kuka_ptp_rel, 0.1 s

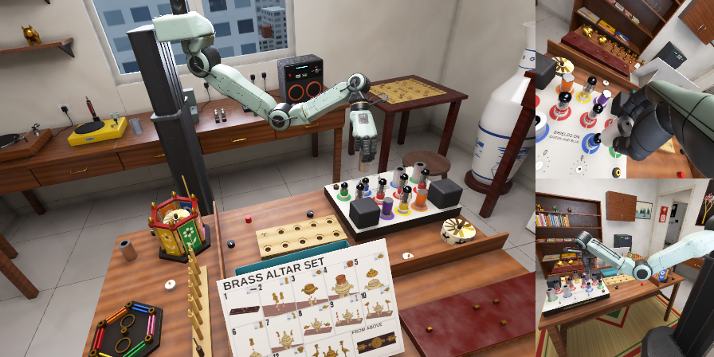R joints 23 48 72 -37 -106 59, 671 -367 237, 0 1 -100, -13 -99 -1, 34, tips 19 29 148, 31 82 150, 8 82 150, -13 51 67. Torso joints 598. Base. Camera 312 -1303 818, -2 83 -56, 99 -5 -10

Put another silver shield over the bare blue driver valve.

PTP_REL {A1 -0.14, A2 0.09, A3 -0.16, A4 -0.08, A5 -0.01, A6 0.12}
GRIP(18.6)
